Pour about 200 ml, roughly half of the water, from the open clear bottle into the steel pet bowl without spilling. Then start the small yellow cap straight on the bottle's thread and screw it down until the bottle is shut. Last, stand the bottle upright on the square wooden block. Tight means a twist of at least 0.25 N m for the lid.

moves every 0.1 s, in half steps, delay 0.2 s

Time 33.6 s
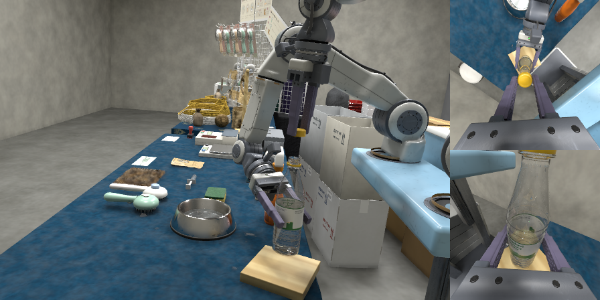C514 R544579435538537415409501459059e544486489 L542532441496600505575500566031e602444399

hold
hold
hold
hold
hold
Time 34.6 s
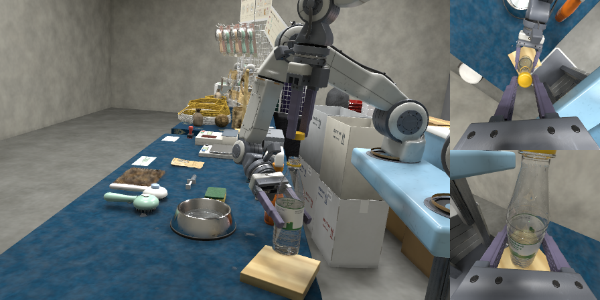C514 R544579435538537415409501459059e544486489 L541534441496600505575500566031e601445400

L500536500
L500528500
L500522500
L500518500
L500514500
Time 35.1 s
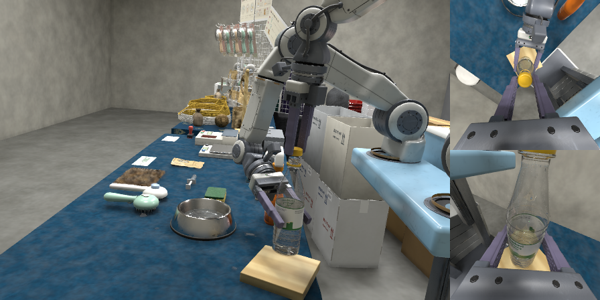C514 R544579435538537415409501459059e544486489 L541542441496600506575499566031e598445402

L502512500
L500510500
L500508500
L500504500500502500500
L500500500500516500500
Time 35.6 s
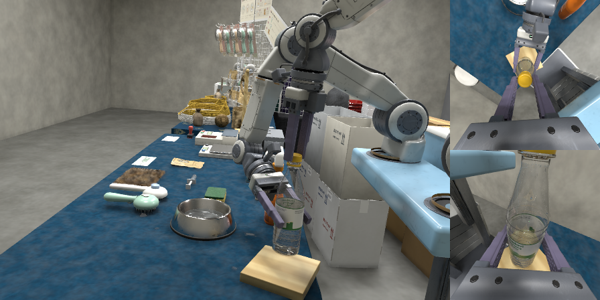C514 R544579435538537415409501459059e544486489 L541546441496600506575499566031e597445403

L500500500500534500500
L500500500500560502500
L500502500500584502500
L500502502500606502500
L500502502500620500500
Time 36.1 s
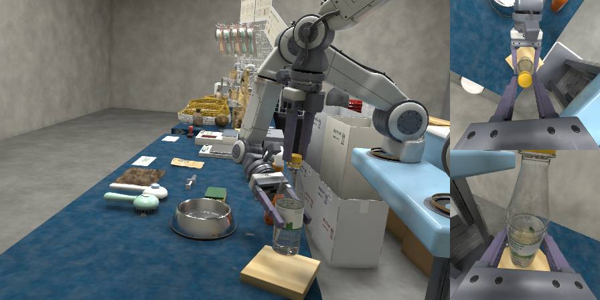C514 R544579435538538415409501459059e544486489 L541546441497600507589499547031e596445403

L500502500500626502500
L500502500500630502500
R500498500 L500500500500630502500
L500500500500630502500
L500502500500630502500
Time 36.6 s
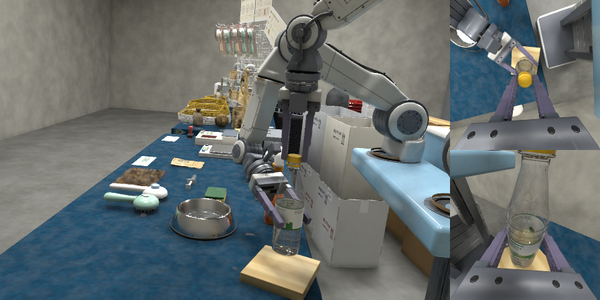C514 R544579435538537415409501460059e544486489 L541546441503600507595499470031e594446404

L500502500500630502500
L500502500500630502500
L500502500502630501500
L500502500502630501500
L500500500500632502500
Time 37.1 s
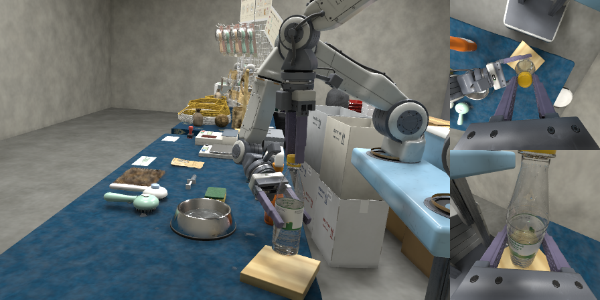C514 R544579435538537415409500459059e544486489 L541546441507600501521500402031e591446406

L500500500500632502500
L500500500500630500500
L500502498502630500500
L500502500502630500500
L500502498500630502500
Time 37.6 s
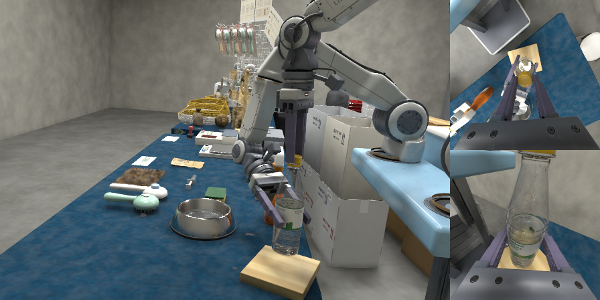C514 R544579435538537415409500459059e544486489 L541546441505600495432500427031e590447408

L500500500500630502500
L498500500500630502500
L498500500500628500500
L498502500500622500500
L500502500500614502500
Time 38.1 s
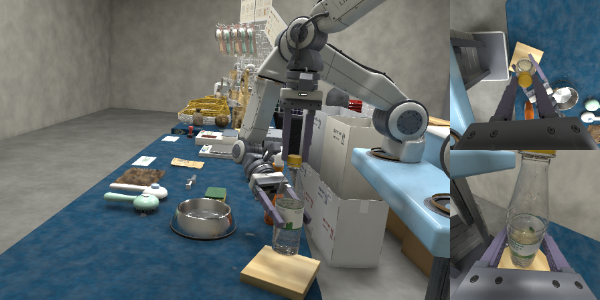C514 R544579435538538415409500459059e544486489 L541547441499600493401500514031e592446407

L500500500500604502500
R500498500500498500500 L500500500500596502500
L498500500500588500500
R502500500500496500505 L498500500502580501500
R502500500500498500500 L498500500502570501500
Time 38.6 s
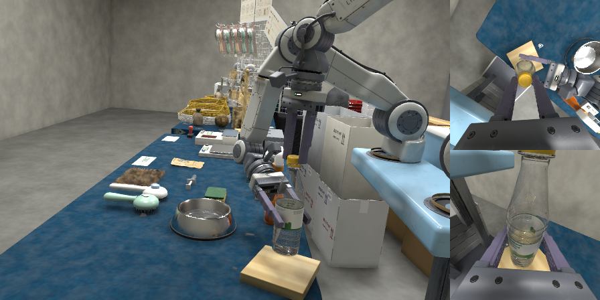C514 R544579435537538415408500460059e544486489 L541547441495600496440500580031e595446406

L500500502502562501500
L500500502500544502500
R500498500500498500505
L500498502500510500500
hold
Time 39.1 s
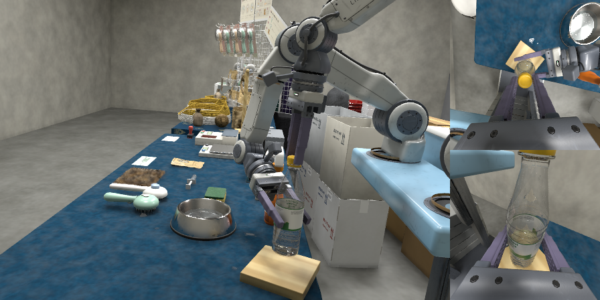C514 R544579435537538415408500461057e544486489 L541547441493600499479499598031e596445404

L500500500
hold
hold
hold
hold
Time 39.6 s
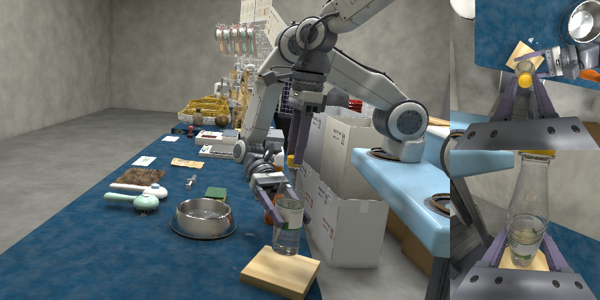C514 R544579435536538415408500461057e544486489 L541547441493600499480499598031e596445404

hold
hold
hold
hold
hold
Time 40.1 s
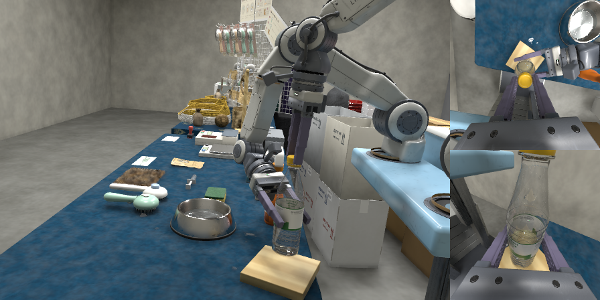C514 R544579435536538415408500461057e544486489 L541547441493600499480499598031e596445404

hold
hold
hold
hold
hold
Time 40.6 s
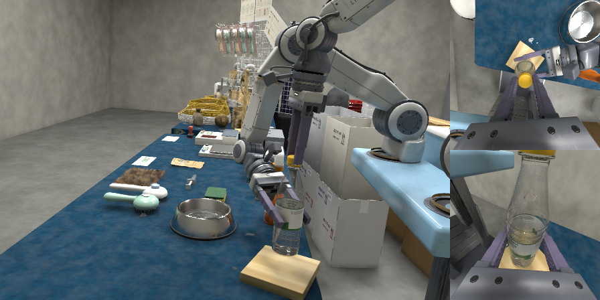C514 R544579435536538415408500461057e544486489 L541547441493600499480499598031e596445404

hold
hold
hold
hold
hold
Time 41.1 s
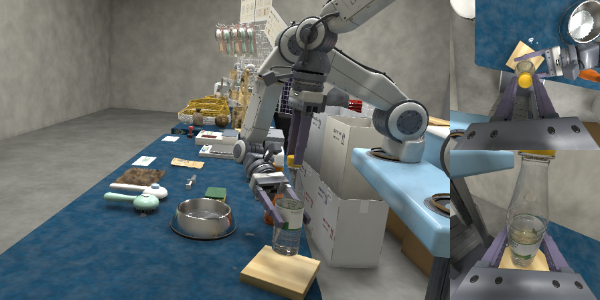C514 R544579435536538415408500461057e544486489 L541547441493600499480499598031e596445404

hold
hold
hold
hold
hold
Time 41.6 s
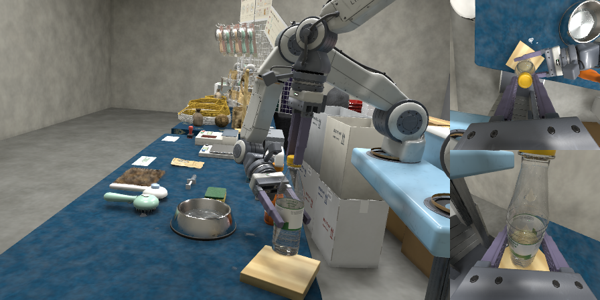C514 R544579435536538415408500461057e544486489 L541547441493600499480499598031e596445404

hold
hold
hold
hold
hold
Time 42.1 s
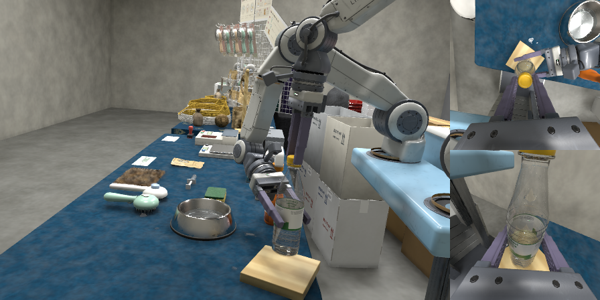C514 R544579435536538415408500461057e544486489 L541547441493600499480499598031e596445404

hold
hold
hold
hold
hold
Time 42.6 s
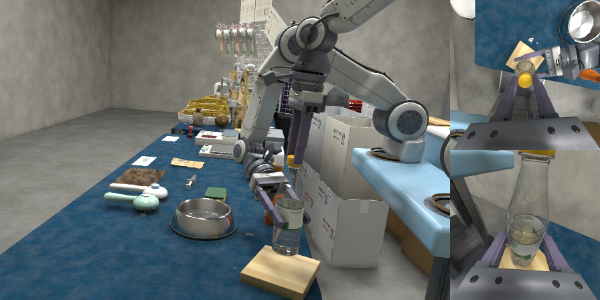C514 R544579435536538415408500461057e544486489 L541547441493600499480499598031e596445404

hold
hold
hold
hold
hold
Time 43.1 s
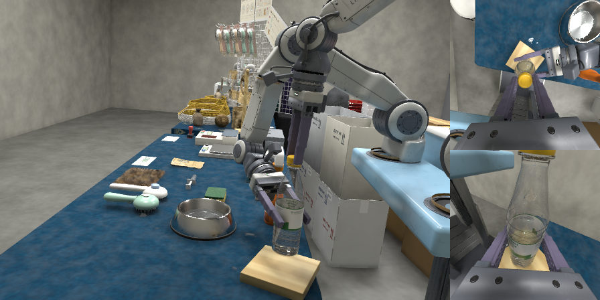C514 R544579435536538415408500461057e544486489 L541547441493600499480499598031e596445404

hold
L500500502500502500519
hold
hold
hold
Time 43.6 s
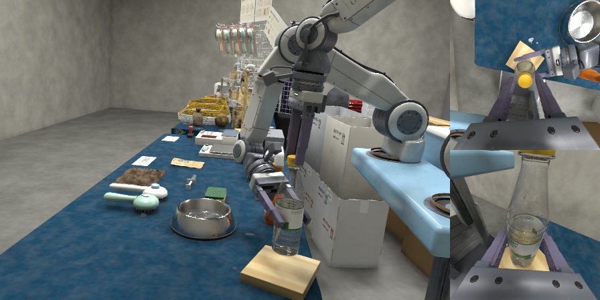C514 R544579435537538415408500460057e544486489 L541547441493600499480499598050e596445404

L500494498
L499478496
R500504502 L498456492
R502516501500498500500 L494432483
R502530500 L488416468
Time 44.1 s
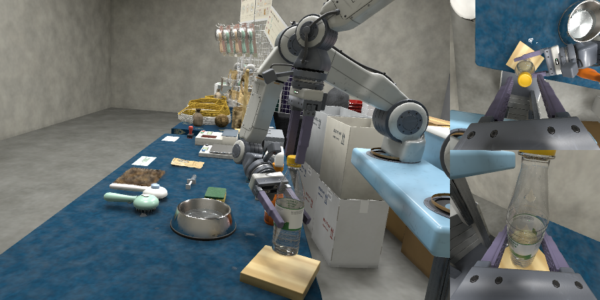C514 R544579435538538415409500460057e544486489 L541546441493600499481499598050e596445404

R502540500 L477414444
R500542500 L468420424
R500538500 L462436407
R500528500 L458450401
R500518500 L461466403
